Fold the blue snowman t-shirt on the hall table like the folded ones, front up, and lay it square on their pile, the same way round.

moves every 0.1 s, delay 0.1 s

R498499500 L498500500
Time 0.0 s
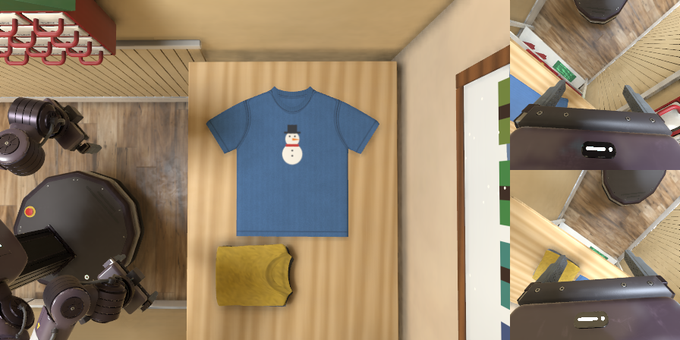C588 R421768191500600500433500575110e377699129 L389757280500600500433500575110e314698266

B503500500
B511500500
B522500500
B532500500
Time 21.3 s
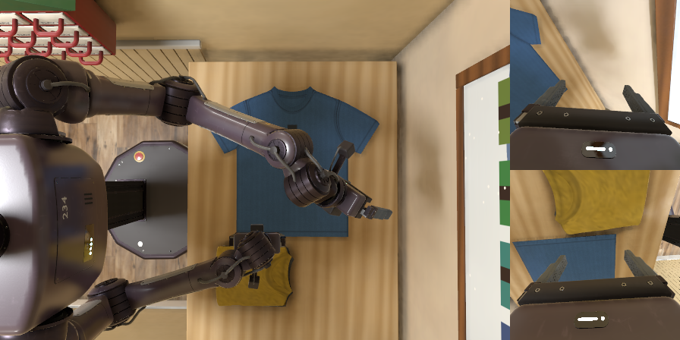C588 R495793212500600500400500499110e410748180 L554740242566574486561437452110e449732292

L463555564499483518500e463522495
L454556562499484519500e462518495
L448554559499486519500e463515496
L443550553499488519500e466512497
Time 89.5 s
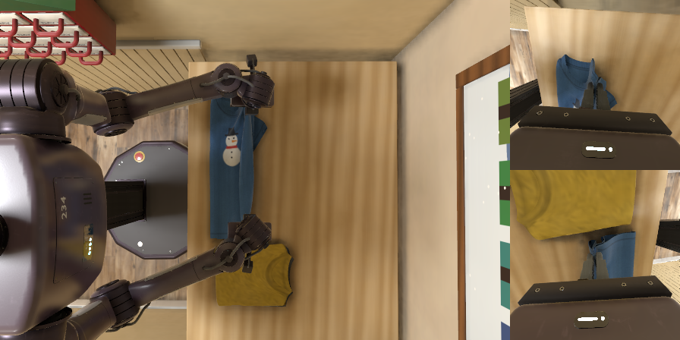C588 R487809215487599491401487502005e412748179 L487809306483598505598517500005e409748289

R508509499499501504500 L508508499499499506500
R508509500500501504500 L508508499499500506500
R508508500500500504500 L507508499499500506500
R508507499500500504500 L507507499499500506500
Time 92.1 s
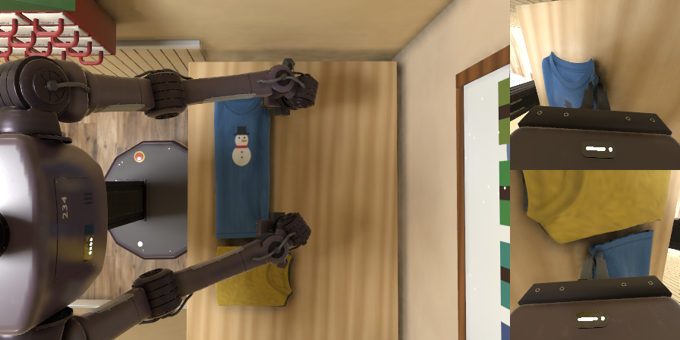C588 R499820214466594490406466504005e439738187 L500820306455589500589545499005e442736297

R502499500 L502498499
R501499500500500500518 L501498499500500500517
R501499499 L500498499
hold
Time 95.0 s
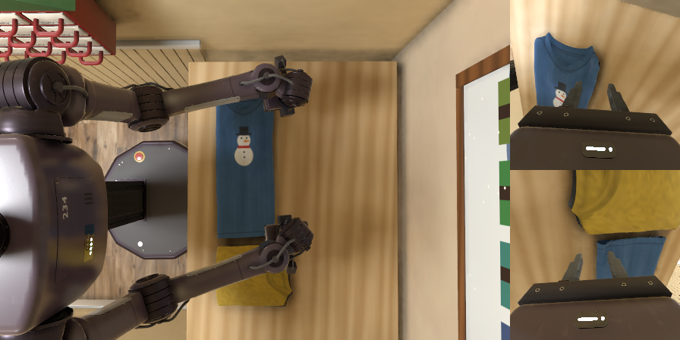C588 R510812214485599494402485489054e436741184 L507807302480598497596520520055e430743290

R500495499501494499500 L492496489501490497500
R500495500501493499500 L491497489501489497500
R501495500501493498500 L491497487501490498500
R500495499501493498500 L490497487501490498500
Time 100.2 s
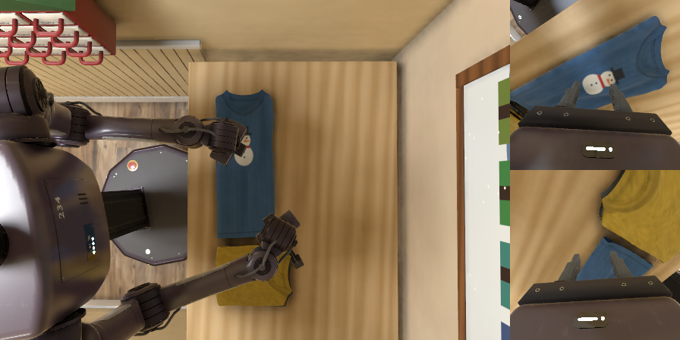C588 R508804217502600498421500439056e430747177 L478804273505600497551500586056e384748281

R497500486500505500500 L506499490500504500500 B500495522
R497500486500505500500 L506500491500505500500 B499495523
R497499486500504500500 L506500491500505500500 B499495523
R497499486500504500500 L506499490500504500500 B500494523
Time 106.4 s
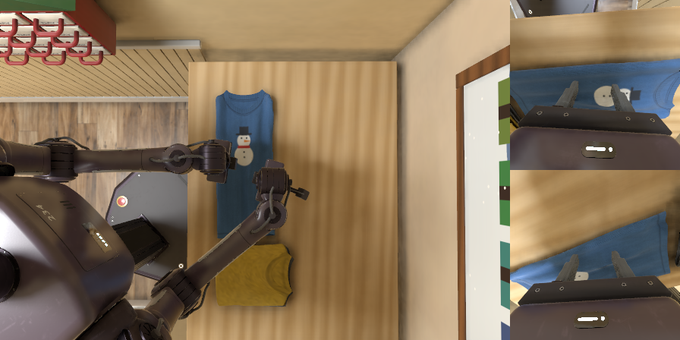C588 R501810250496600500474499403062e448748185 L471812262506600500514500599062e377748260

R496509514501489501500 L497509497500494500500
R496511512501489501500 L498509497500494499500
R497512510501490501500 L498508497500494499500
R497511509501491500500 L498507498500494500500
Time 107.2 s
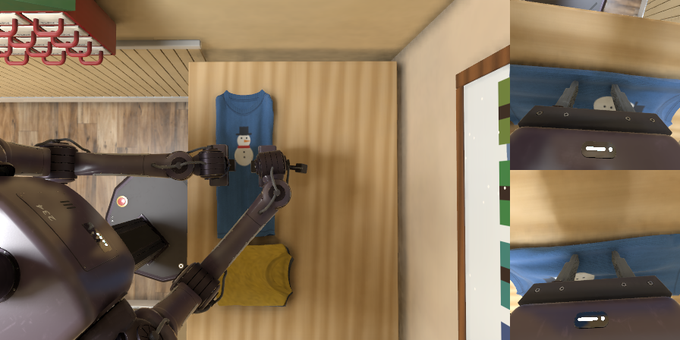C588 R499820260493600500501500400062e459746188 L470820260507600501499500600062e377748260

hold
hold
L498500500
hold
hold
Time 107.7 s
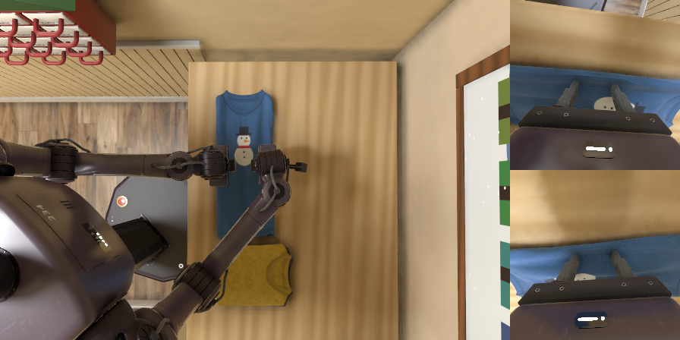C588 R499820260493600500501500400062e460746189 L470820260507600500499500600062e377748259

R498498501 L498500501
hold
hold
hold
hold
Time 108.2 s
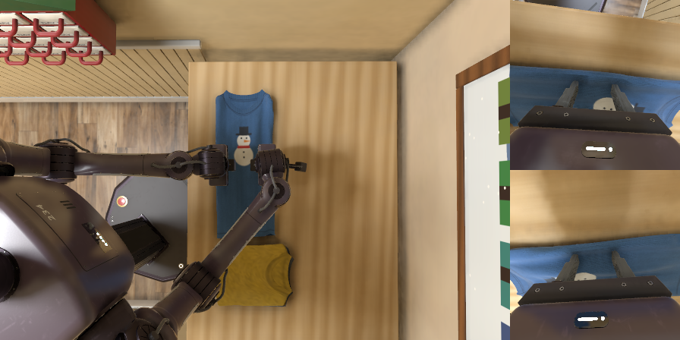C588 R499820260493600500501500400062e460746189 L470820260507600500499500600062e377748260

R499502499 L499501499
R499504498 L499503498
R499504498 L499504499
R499504499 L499503500
R499503500 L499502500
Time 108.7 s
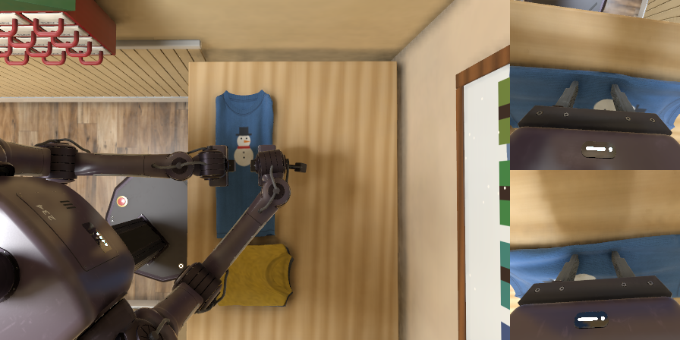C588 R499821260493600500501500400062e460746188 L470822260507600501499500600062e377748259

R499502500 L499502500
hold
hold
hold
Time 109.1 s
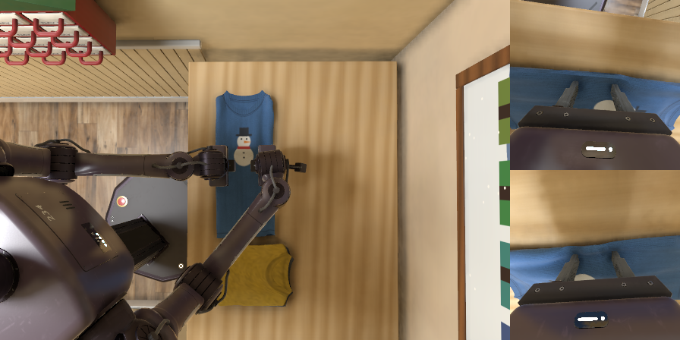C588 R499822260493600500501500400062e461746188 L470822260507600500499500600062e377748259

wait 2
L499501500
R499502500
L499502500
hold
R499502500500500500496 L499502500500500500496
hold
R499502500500500500496
hold
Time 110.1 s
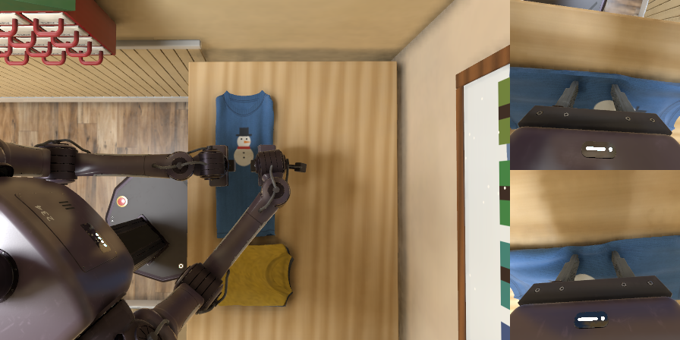C588 R499822260493600500501500400062e461746188 L470822260507600500499500600062e378748259

R499502499500500500497
hold
hold
hold
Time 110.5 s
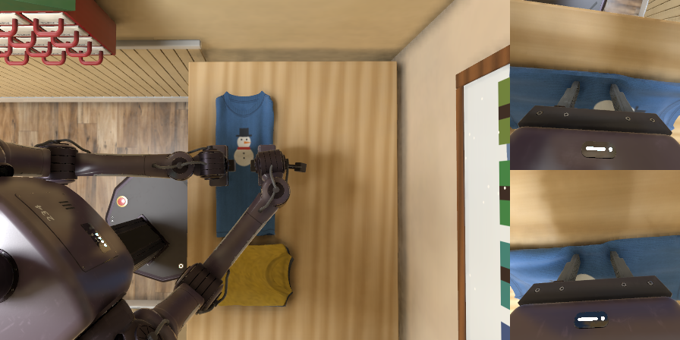C588 R499822260493600500501500400056e461746188 L470822260507600500499500600058e378748259

hold
hold
hold
R499502499500500500503
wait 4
R499502499500501500497
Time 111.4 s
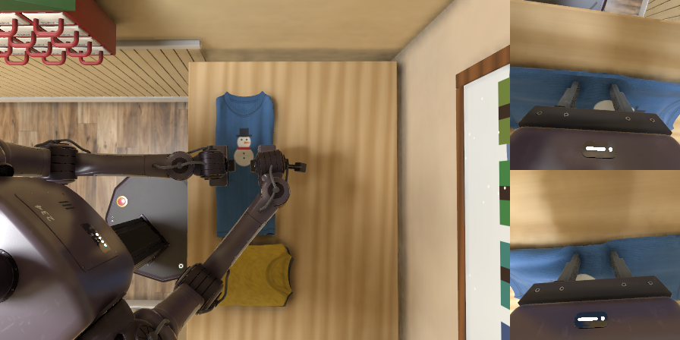C588 R499822260494600500501500400058e461746188 L470822260507600500499500600058e378748259

hold
hold
R498502499500500500509
hold
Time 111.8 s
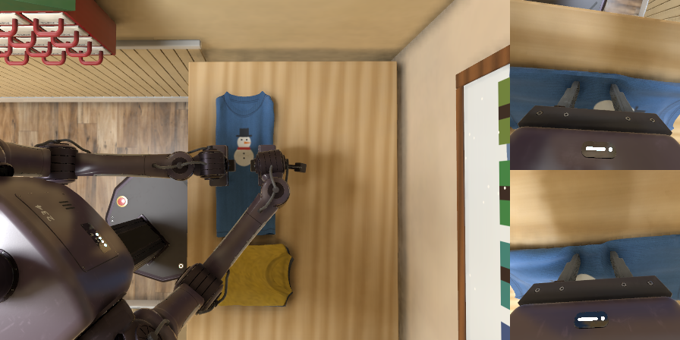C588 R499822260494600500501500400056e461746188 L470822260507600500499500600058e378748259

hold
hold
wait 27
R499502499500500501496 L499502500500500500495
hold
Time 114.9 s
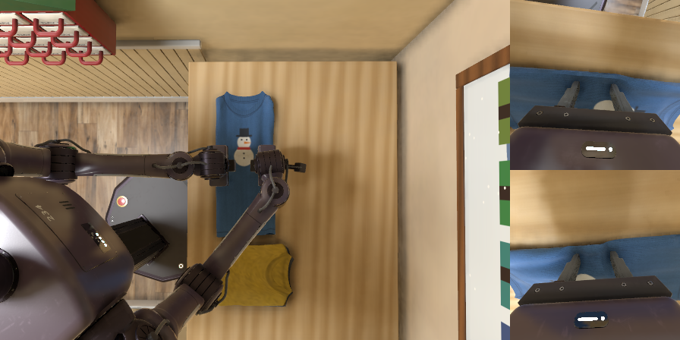C588 R499822260494600500501500400057e461746188 L470822260507600500499500600058e378748259

hold
hold
hold
hold
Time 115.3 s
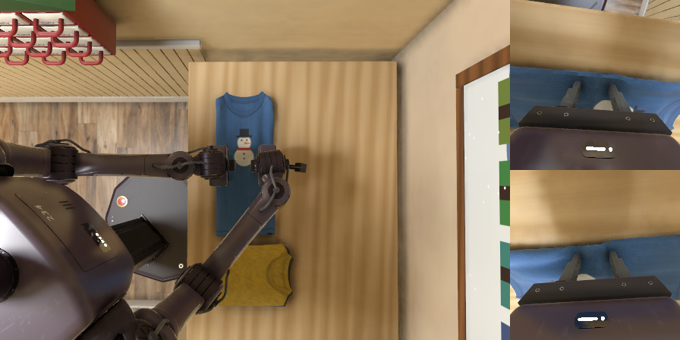C588 R499822260493600500501500400053e461746188 L470822260507600500499500600053e378748259

R498502499500500500495 L498502499500500500496
hold
L498502500500500500497
hold
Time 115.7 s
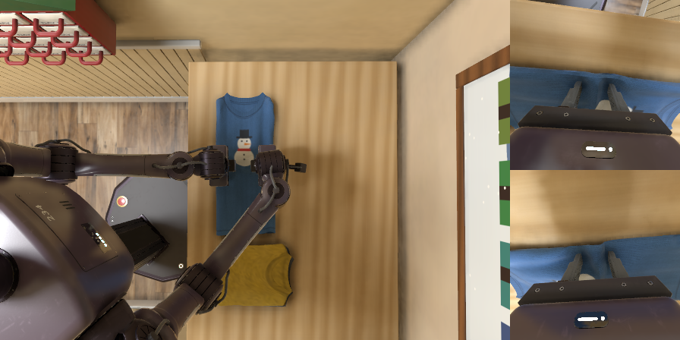C588 R499822260493600500501500400049e461746188 L470822260507600500499500600049e378748259

R499502499500500500496 L498502500500500500497
hold
hold
hold
R499502500499500500495 L498502499500500500496
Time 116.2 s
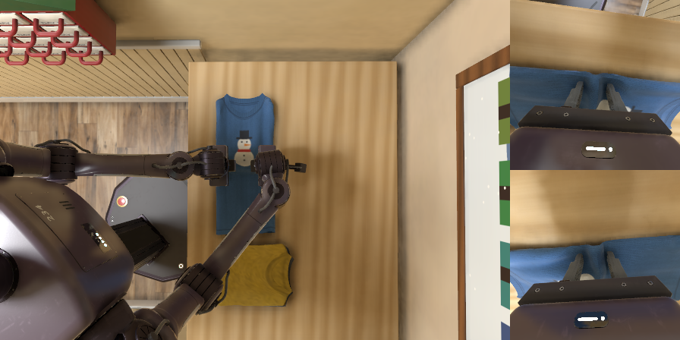C588 R499822260494600500501500400045e461746188 L470822260507600500499500600044e378748259

hold
L498502500
hold
R499502499500500500496 L498502500500500501496
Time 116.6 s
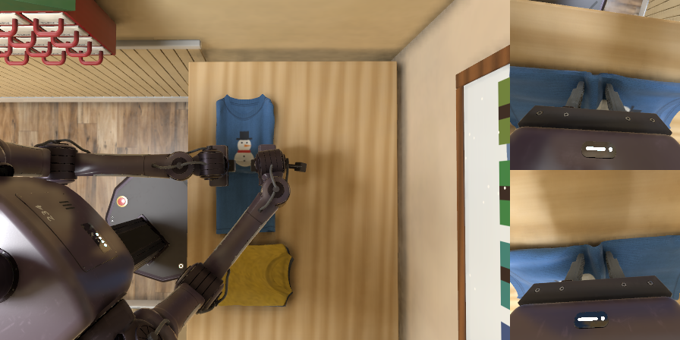C588 R499822260494600500501500400040e461746188 L470822260508600500499500600040e377748259

hold
L498502500500500500500
hold
hold
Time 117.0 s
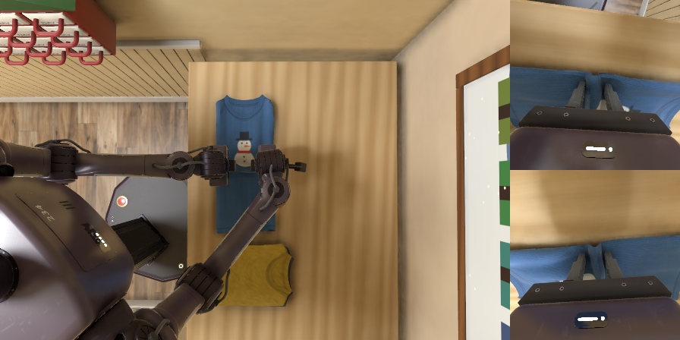C588 R499822260494600500501500400036e461746188 L470822260507600500499500600036e378748259

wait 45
R499502499500500501495 L498502500500500500495
hold
hold
hold
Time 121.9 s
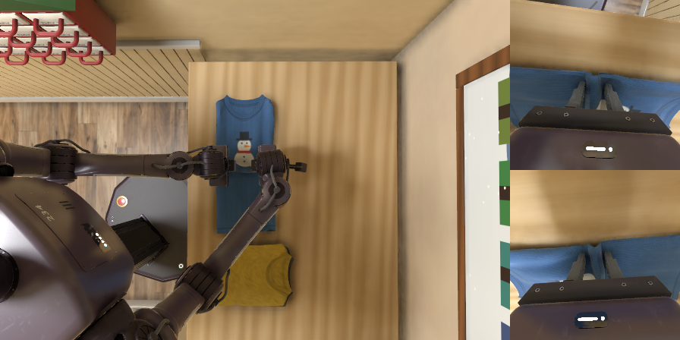C588 R499822260493600500501500400036e461746188 L470822260508600500499500600036e377748259

hold
hold
R498502499500500500495 L498502499500500500496
hold
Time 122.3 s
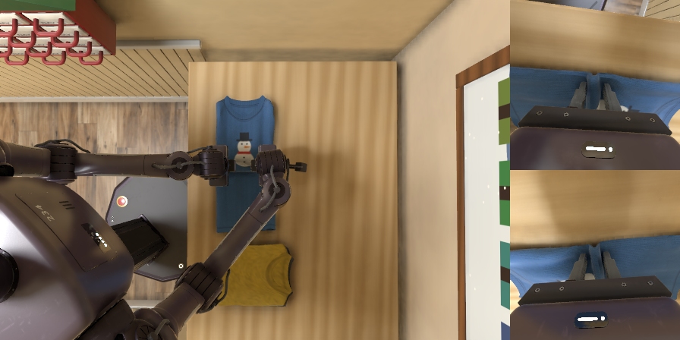C588 R499822260493600500501500400032e461746189 L470822260507600500499500600031e377748259

L498502500500500501497
hold
R499502499500500500496 L498502500500500500497
hold
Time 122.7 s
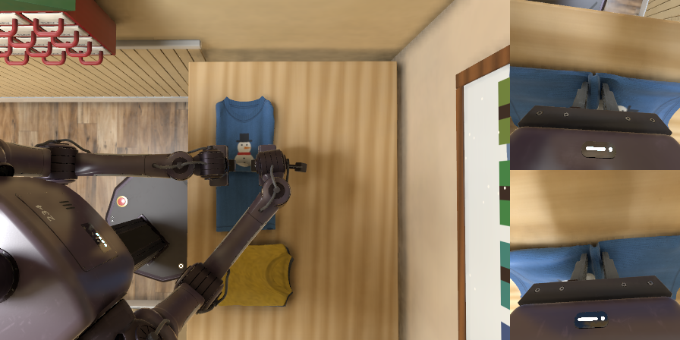C588 R499822260493600500501500400027e461746188 L470822260507600500499500600025e378748259

R499502499500500500497
hold
R499502499500501500497 L498502499500500500496
hold
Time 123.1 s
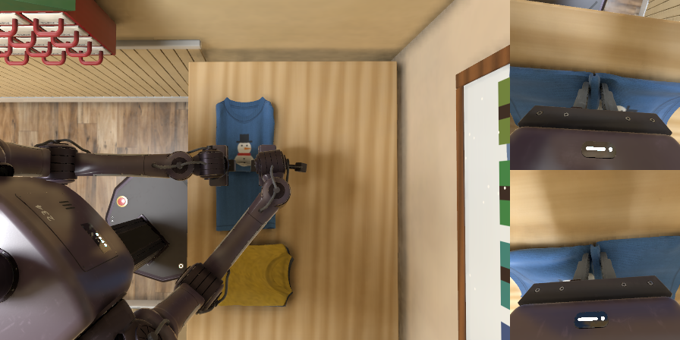C588 R499822260493600500501500400020e461746188 L470822260507600500499500600022e377748259

hold
hold
R499502499499500500491 L498502500500500501491
R499502499499500500491 L498502500500500501491
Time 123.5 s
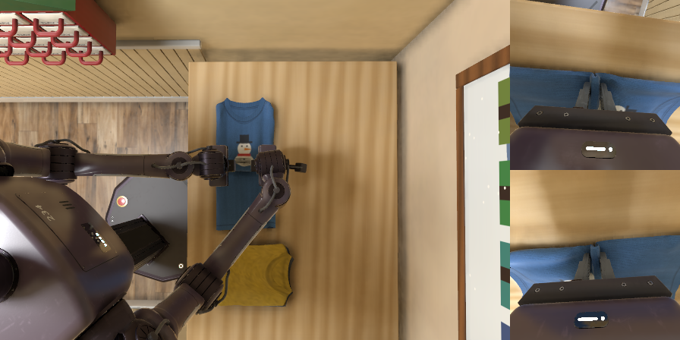C588 R499822260493600500501500400009e461746188 L470822260507600500499500600010e378748259

R498502499500500500495 L498502500500500500495
R498502499500500500495 L498502499500500500495
R499502499500500500495
hold
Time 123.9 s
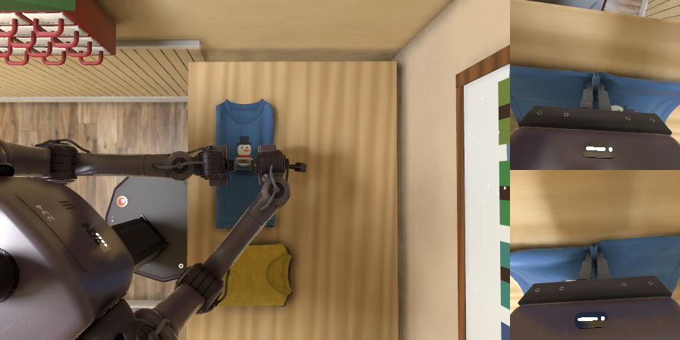C588 R499822260494600500501500400007e461746188 L470822260507600500499500600007e377748259

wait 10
R499499500 L498500499
R499493500e500491501 L498493499e501491499
R499484499e501482501 L498485500e501482499
R498478499e501478501 L498479500e501478499
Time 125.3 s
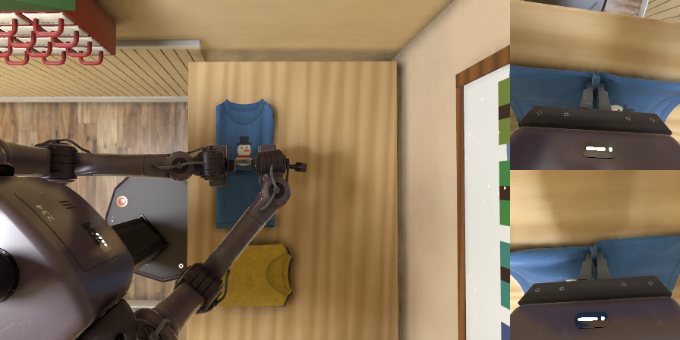C588 R500820260493600500501500400007e461742188 L470820260507600500499500600007e377744259

R498479499e502479501 L498480499e501479500
R498484500e503482502 L498484499e502482500
Le502491500
hold
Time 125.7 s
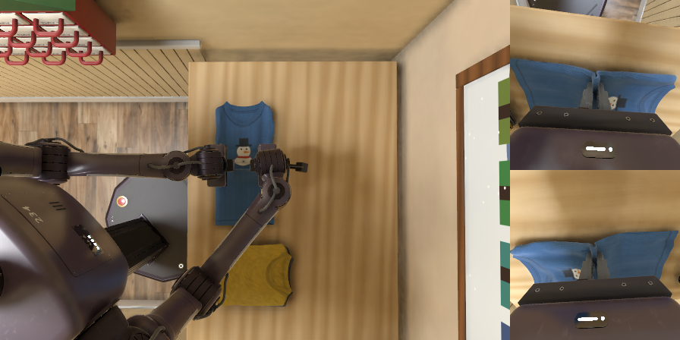C588 R499813260493600500501500400007e461736188 L469813260507600500499500600007e377738259

R500499500 L500499501
hold
hold
hold
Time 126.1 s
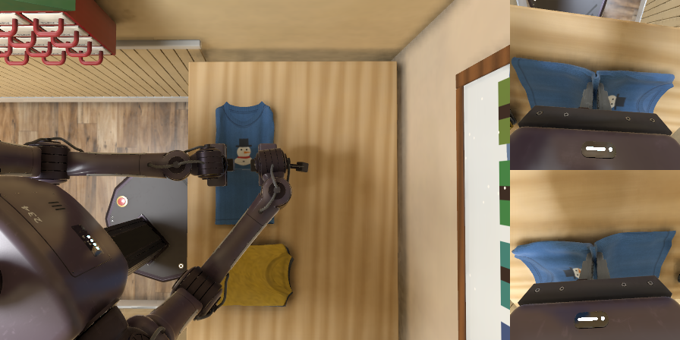C588 R499813260493600500501500400007e461735188 L470813260507600500499500600007e377738259

R498495500501502500500 L498495500501502500500
R497491499503503500500 L498491502502503499500
R496489498503504500500 L497489503503504499500
R496487498503505499500 L496488503503504499500
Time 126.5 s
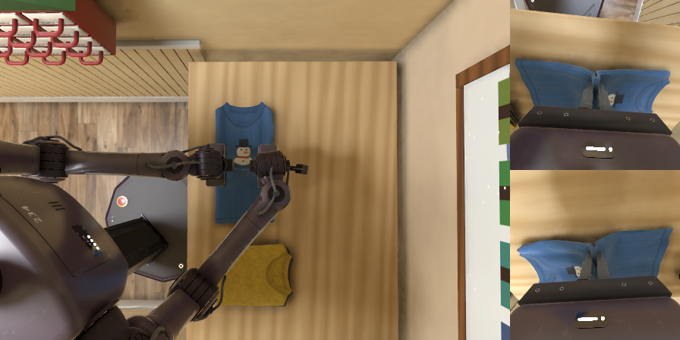C588 R499810260493600503498503400007e459736187 L469810261508600502502498600007e376738260

R496486498503505499500 L497486503503505499500
R496486498503505499500 L496486504503505499500
R496486498504506499500 L497486503504505499500
R496485498504506499500 L496485503504506499500
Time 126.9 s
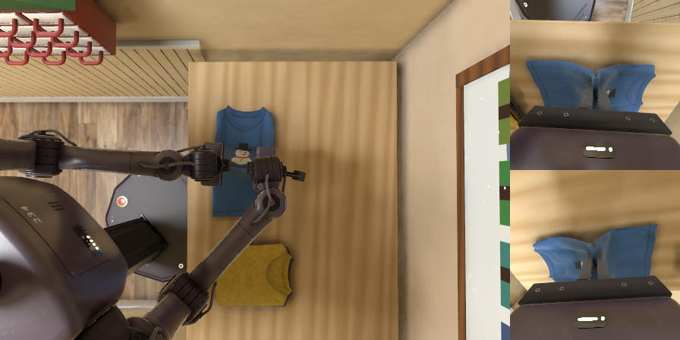C588 R497804259495600508490507401007e454737185 L468804262509599506509493599007e374738264

R496484498504506499500 L496484504504506498500
R495483497504507498500 L496483505504506498500
R494483497504507498500 L496483504504506498500
R495483498504507498500 L497482504504506498500
